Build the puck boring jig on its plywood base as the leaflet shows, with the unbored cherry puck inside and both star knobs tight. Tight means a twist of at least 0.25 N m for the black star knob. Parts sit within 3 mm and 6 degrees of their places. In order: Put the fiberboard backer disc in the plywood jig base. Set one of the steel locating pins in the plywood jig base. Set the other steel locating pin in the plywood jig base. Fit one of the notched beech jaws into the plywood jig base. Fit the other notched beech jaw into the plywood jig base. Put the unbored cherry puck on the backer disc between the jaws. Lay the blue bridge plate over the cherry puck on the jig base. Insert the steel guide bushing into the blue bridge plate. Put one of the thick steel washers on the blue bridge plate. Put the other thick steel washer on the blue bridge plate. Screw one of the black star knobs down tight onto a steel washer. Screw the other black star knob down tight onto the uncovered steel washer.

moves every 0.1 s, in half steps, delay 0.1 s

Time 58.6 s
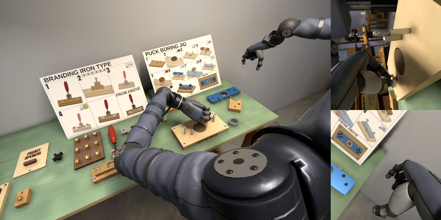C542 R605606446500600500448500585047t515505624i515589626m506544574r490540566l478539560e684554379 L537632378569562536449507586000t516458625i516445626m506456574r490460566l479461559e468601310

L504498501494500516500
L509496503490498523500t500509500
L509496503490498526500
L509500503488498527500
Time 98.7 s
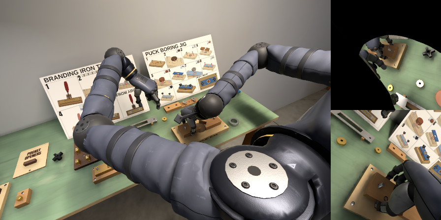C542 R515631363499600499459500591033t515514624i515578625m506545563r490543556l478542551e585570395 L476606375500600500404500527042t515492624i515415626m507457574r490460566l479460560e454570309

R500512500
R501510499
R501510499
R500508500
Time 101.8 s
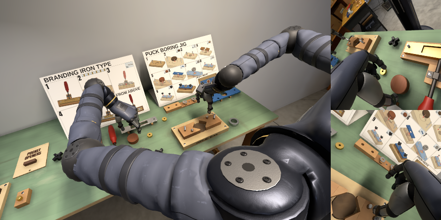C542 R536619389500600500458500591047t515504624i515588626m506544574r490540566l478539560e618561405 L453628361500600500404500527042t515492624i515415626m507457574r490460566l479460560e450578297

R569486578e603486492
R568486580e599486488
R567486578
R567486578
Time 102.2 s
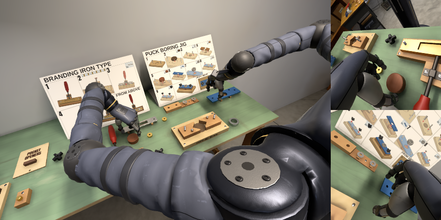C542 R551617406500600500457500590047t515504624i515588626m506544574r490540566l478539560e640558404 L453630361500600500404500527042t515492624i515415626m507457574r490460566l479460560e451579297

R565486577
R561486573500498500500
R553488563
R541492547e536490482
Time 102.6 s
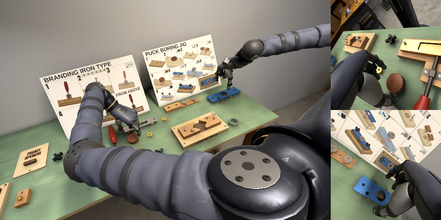C542 R563614420500600499457501590047t515504624i515588626m506544574r490540566l478539560e657557398 L453630361500600500404500527042t515492624i515415626m507457574r490460566l479460560e451579297

R528494531
R513496518
hold
hold
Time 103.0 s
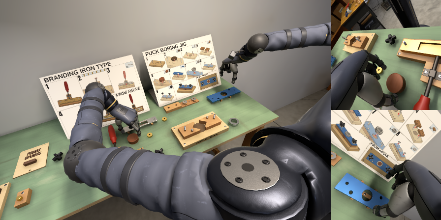C542 R571612430500600499456501590047t515504624i515588626m506544574r490540566l478539560e662555396 L453630361500600500404500527042t515492624i515415626m507457574r490460566l479460560e450579297

hold
L500512500
L500526500
L500532500e504504504
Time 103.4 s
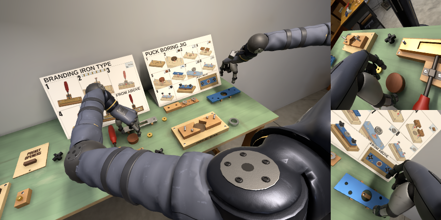C542 R571612430500600499456501590047t515504624i515588626m506544574r490540566l478539560e662555396 L453632361500600500404500527042t515492624i515415626m507457574r490460566l479460560e451580297

L500528500t500495500i500504500
L500524500
L499522499t500495500i500504500
L500512500t500496500i500505500
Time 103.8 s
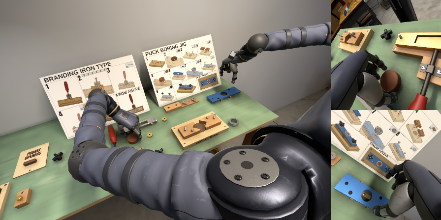C542 R571612430500600499456501590047t515504624i515588626m506544574r490540566l478539560e662555396 L453638361500600500404500527036t515489624i515418626m507457574r490460566l479460560e452581298

L500504500t500496500i500505500
Li500505500
Lt500496500i500505500
Lt500497500
Lt501489499i501511498m500500498r500500498l500500498
Lt502481497i502519496m500500497r500500497
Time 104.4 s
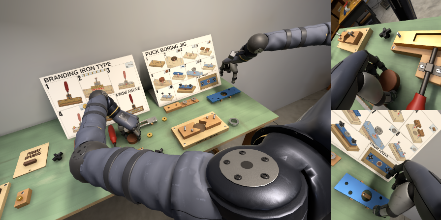C542 R571612430500600499456501590047t515504624i515588626m506544574r490540566l478539560e662555396 L453639361500600500404500527030t515485624i515423626m507457574r490460566l479460560e452582298

Lt501478496i502521495m500500497l500500497
L500498500t501476495i502521495m500500497r500500497
L500484500i502522495m500500497r500500497l501500498
L503466500500504500500m500500497l501499498
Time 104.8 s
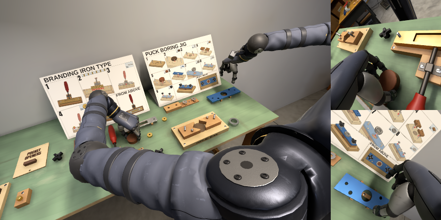C542 R571612430500600499456501590047t515504624i515588626m506544574r490540566l478539560e662555396 L452639361500600500404500527028t515484624i515425625m507457571r491460563l479460557e452582298

L513446501500512500500m500500497r500500497l501499498
L524432503500520500500
L548430507500526500500m500500497r499500497l500500498e495462512
L573438510499528501500e496456516
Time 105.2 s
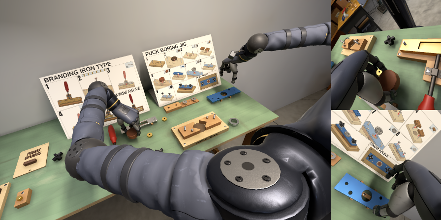C542 R571612430500600499456501590047t515504624i515588626m506544574r490540566l478539560e662555396 L455629361500600500406500535028t515484624i515425625m507457567r491460560l479459554e451578298

L590456509497528500500m500500497r500499497l499500498e502464524
L598474512499528499500e510480531
L602488513500530497500e516488536
L602496513499530499500m500499499r499499499l500499499e521490544
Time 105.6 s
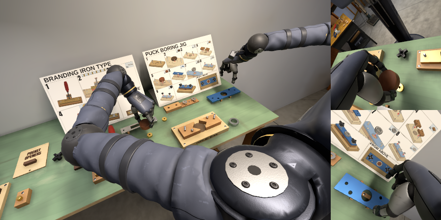C542 R571612430500600499456501590047t515504624i515588626m506544574r490540566l478539560e662555396 L473619364499600500416500554028t515484624i515425625m507457564r490459557l478459552e451571303

L604500512500528500500e526494549
L604500512501528499500e530500550
L602500510500528497500m500499500r500498499e537508554
L601502512499528499500e545508558
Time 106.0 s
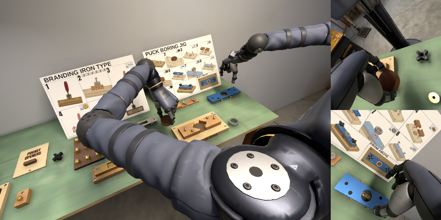C542 R571612430500600499456501590047t515504624i515588626m506544574r490540566l478539560e662555396 L496618366499600500430500571028t515484624i515425625m507456563r490458556l478458551e457569313

L602506513500528500500e550502560
L601512512500528500500e552488559
L590520509501526499500e550490552
L571526509501522499500
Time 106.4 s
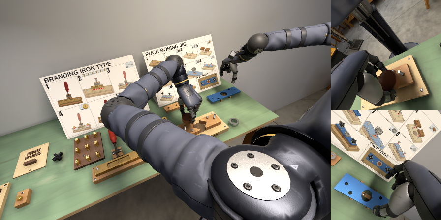C542 R571612430500600499456501590047t515504624i515588626m506544574r490540566l478539560e662555396 L518620369499600499446500584029t515484624i515425625m507455563r490457556l478458551e467569326

L544530505500516500500
L520530502500510500500
L506518500
hold
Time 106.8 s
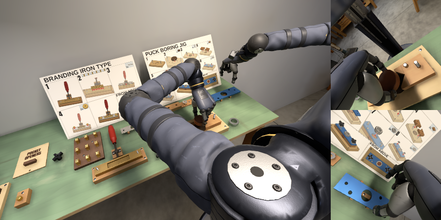C542 R571612430500600499456501590047t515504624i515588626m506544574r490540566l478539560e662555396 L528626370499600499458500591029t515484624i515425625m507455563r490457556l478458551e475571333

hold
hold
L500500500500500497500
L497504497497502494500
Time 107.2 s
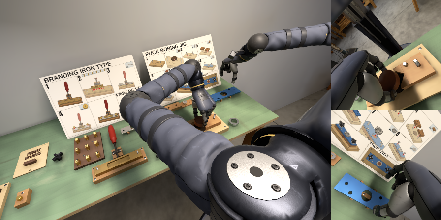C542 R571612430500600499456501590047t515504624i515588626m506544574r490540566l478539560e662555396 L529627370500600500458500591029t515484624i515425625m507455563r490457556l478458551e475572333

L497506494494502492500
L498506496495500493500
L499506499
L500508500
